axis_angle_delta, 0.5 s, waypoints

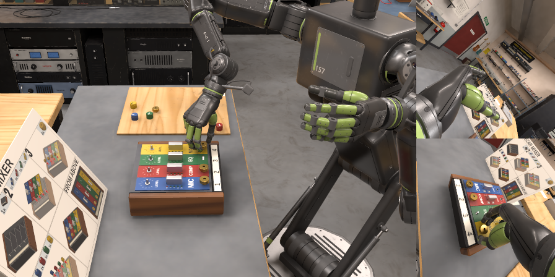R 447 -132 93, -2 0 -100, 96 27 -1, 32, tips 15 23 125, 24 70 126, 6 70 125, -10 40 66, -22 40 59. L 469 255 419, 63 -77 9, -76 -64 -13, 96, tips 15 12 123, 21 -106 124, 4 -106 125, -13 -107 122, -28 -104 102. Base. Camera 1007 710 782, -47 -69 -55, -83 56 2

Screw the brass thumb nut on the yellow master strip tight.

right position: 0.1 0.1 0.1; rotation: 0.02 0.00 1.00 36.0; gripper: 3.3; thumb: 0.0 0.0 0.0; index: 0.0 0.0 0.0; middle: 0.0 0.0 0.0; ring: 0.0 0.0 0.0; little: 0.0 0.0 -0.1
left position: 0.0 0.1 0.0; rotation: -0.56 -0.73 0.39 0.1
base: 0.0 0.0 0.0
